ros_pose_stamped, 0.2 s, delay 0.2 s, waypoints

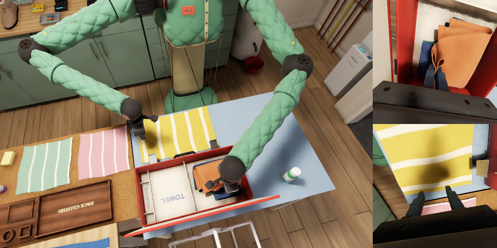R 606 -391 911, 0 0 -100, 100 0 0, 51. L 938 -78 915, 0 0 -100, -100 0 0, 5. Base. Camera 1119 -261 1836, -48 9 -87, 23 97 -3
right_pose: {position: {x: 0.6065, y: -0.3912, z: 0.9109}, orientation: {x: -0.707, y: -0.707, z: -0.002, w: 0.001}}
right_gripper: {position: 0.0514}
left_pose: {position: {x: 0.9381, y: -0.0780, z: 0.9153}, orientation: {x: -0.707, y: 0.708, z: 0.000, w: 0.002}}
left_gripper: {position: 0.0050}
base: {forward: 0.0000, left: 0.0000, turn_left: 0.000}

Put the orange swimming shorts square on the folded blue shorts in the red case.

right_pose: {position: {x: 0.6065, y: -0.3912, z: 0.9113}, orientation: {x: -0.707, y: -0.707, z: -0.001, w: 0.001}}
left_pose: {position: {x: 0.9392, y: -0.0784, z: 0.9046}, orientation: {x: -0.706, y: 0.708, z: 0.003, w: 0.004}}
left_gripper: {position: 0.0000}
base: {forward: -0.0001, left: 0.0001, turn_left: 0.000}
